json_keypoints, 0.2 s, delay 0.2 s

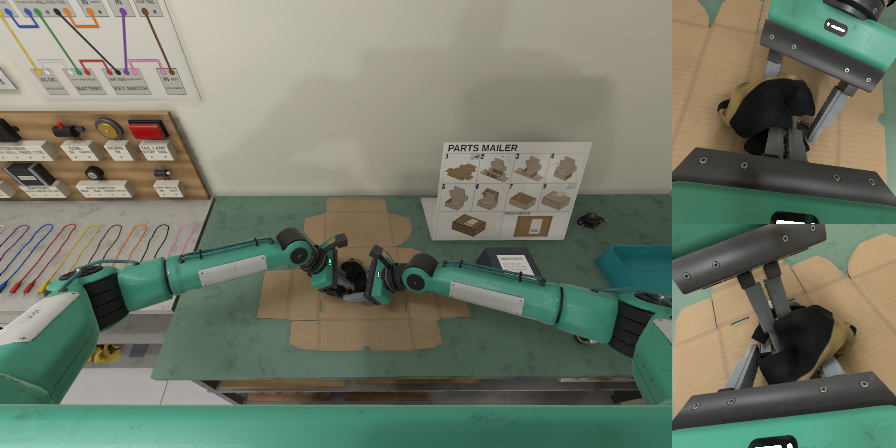R 503 -44 28, 19 72 -66, 97 -25 1, 63. L 509 -32 41, 0 -62 -79, -100 0 0, 3. Base. Head 0 50. Camera 132 -2 739, 64 0 -77, 0 -100 0
{"right": {"points": [480.7, -130.5, 107.6, 463.1, -33.3, 27.8, 543.9, -53.9, 28.4]}, "left": {"points": [509.0, 42.1, 135.8, 497.2, -32.1, 41.5, 520.6, -32.0, 41.4]}, "base": [0.0, 0.0, 0.000], "head": [0.001, 0.873]}

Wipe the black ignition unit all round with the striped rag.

{"right": {"points": [482.8, -129.9, 108.6, 470.6, -34.5, 28.0, 541.7, -53.2, 28.5]}, "left": {"points": [514.8, 72.7, 132.4, 502.5, -1.2, 38.0, 525.0, -1.3, 37.8]}}
